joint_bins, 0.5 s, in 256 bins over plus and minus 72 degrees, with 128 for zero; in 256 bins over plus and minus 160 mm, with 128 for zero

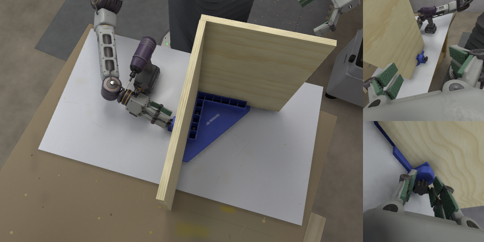R joints -26 38 33 98 -64 56 -122, 504 -520 58, 80 55 -24, 54 -49 68, 41. L joints 63 35 -41 100 111 -86 137, 525 20 340, -17 -79 -59, -97 23 -3, 112. Torso joints 405. Camera 877 -660 1207, -27 16 -95, 50 87 0

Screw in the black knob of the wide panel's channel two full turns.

130 150 119 115 142 139 184 3 128 128 128 128 128 128 128 255 128
